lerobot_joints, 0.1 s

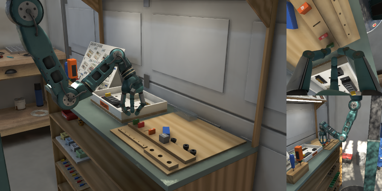R joints 0 13 113 -34 -101 -135, 458 -62 920, 0 1 -100, -50 86 1, 21, tips 0 -19 152, 16 9 152, -16 9 152. Torso joints 715. Base. Camera -148 -1057 1389, 52 79 -32, 83 -56 -1
{"j1.pos": 0.3, "j2.pos": 13.0, "j3.pos": 113.2, "j4.pos": -33.9, "j5.pos": -100.9, "j6.pos": -134.7, "grip.pos": 14, "thumb_x.pos": 0.0, "thumb_y.pos": -19.4, "thumb_z.pos": 152.0, "index_x.pos": 16.4, "index_y.pos": 9.5, "index_z.pos": 152.2, "middle_x.pos": -16.2, "middle_y.pos": 9.3, "middle_z.pos": 152.1, "t1.pos": 715.4, "forward.pos": 0.0, "left.pos": 0.0, "turn_left.pos": 0.0}

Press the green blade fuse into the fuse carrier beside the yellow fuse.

{"j1.pos": 2.2, "j2.pos": 12.1, "j3.pos": 112.2, "j4.pos": -33.2, "j5.pos": -98.3, "j6.pos": -135.1, "grip.pos": 14, "thumb_x.pos": 0.0, "thumb_y.pos": -18.6, "thumb_z.pos": 152.0, "index_x.pos": 16.8, "index_y.pos": 9.4, "index_z.pos": 152.3, "middle_x.pos": -16.2, "middle_y.pos": 9.6, "middle_z.pos": 152.1, "t1.pos": 715.4, "forward.pos": 0.0, "left.pos": 0.0, "turn_left.pos": 0.0}
